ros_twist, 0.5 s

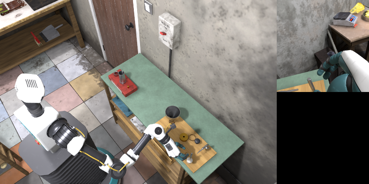R 435 -664 165, 54 -45 -72, -63 -77 1, 29, tips 15 25 125, 24 69 126, 6 69 125, -10 40 66, -22 39 60. Base. Camera -76 -873 1496, 40 43 -81, 66 -75 -7

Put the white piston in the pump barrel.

twist: {linear: {x: -0.005, y: -0.013, z: 0.000}, angular: {x: -0.01, y: -0.02, z: -0.04}}
gripper: {position: 0.030}
thumb: {thumb_x: 0.000, thumb_y: 0.000, thumb_z: 0.000}
index: {index_x: 0.000, index_y: 0.000, index_z: 0.000}
middle: {middle_x: 0.000, middle_y: 0.000, middle_z: 0.000}
ring: {ring_x: 0.000, ring_y: 0.000, ring_z: 0.000}
little: {little_x: 0.000, little_y: 0.000, little_z: 0.000}
cmd_vel: {linear: {x: 0.000, y: 0.000}, angular: {z: 0.000}}
